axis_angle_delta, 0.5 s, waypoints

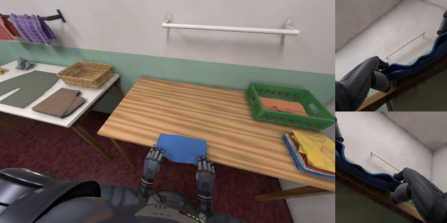R 365 -96 10, 96 14 -24, 24 3 97, 9, tips 16 35 123, 21 60 125, 4 60 125, -13 56 122, -28 57 109. L 356 108 12, 96 -13 -24, -24 3 -97, 11, tips 15 -33 124, 22 -60 126, 4 -59 125, -13 -55 122, -28 -90 109. Base. Head 14 48. Camera 127 19 616, 65 16 -74, 24 -97 0

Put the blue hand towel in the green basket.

right position: 7.3 0.0 14.7; rotation: -0.14 0.99 -0.02 8.6; gripper: 0.0; thumb: 0.1 0.9 -0.3; index: 0.0 -0.5 -0.2; middle: 0.0 -0.2 -0.1; ring: 0.0 0.0 -0.1; little: 0.0 0.0 0.0
left position: 7.9 0.1 14.5; rotation: 0.16 0.99 -0.04 8.6; gripper: 0.0; thumb: 0.1 -1.3 -0.4; index: -0.1 0.8 -0.2; middle: 0.0 0.1 0.0; ring: 0.0 0.1 -0.1; little: 0.1 0.0 0.0
base: 0.0 0.0 0.0
head: -0.1 0.0
